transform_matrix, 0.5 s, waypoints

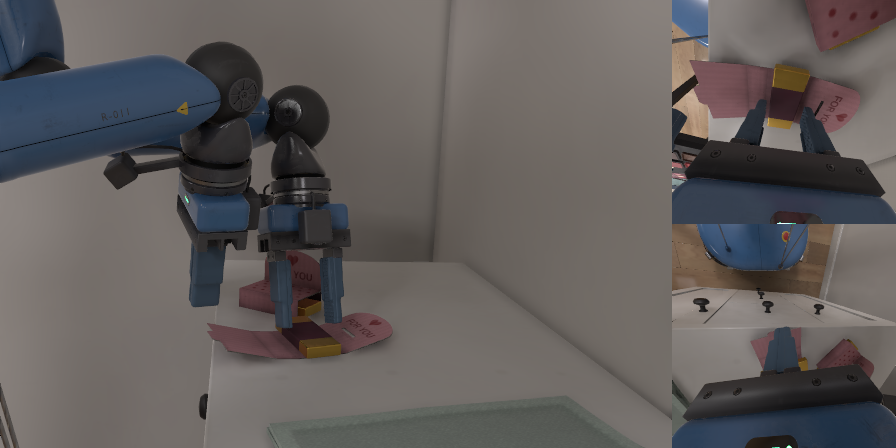R 353 -36 66, -5 25 -97, -18 95 26, 0. L 469 -19 33, 5 -26 -97, 98 17 0, 49. Camera 306 -757 275, 24 95 -18, 97 -24 5
right matrix: -0.983 -0.177 -0.046 0.353 -0.182 0.951 0.251 -0.036 -0.001 0.256 -0.967 0.066; gripper: 0.000
left matrix: -0.167 0.985 0.046 0.469 0.951 0.173 -0.258 -0.019 -0.262 0.001 -0.965 0.033; gripper: 0.049

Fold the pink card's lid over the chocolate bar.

right matrix: -0.985 -0.167 -0.047 0.335 -0.174 0.950 0.259 -0.037 0.001 0.263 -0.965 0.044
left matrix: -0.167 0.985 0.046 0.543 0.951 0.174 -0.257 -0.009 -0.261 0.000 -0.965 0.045
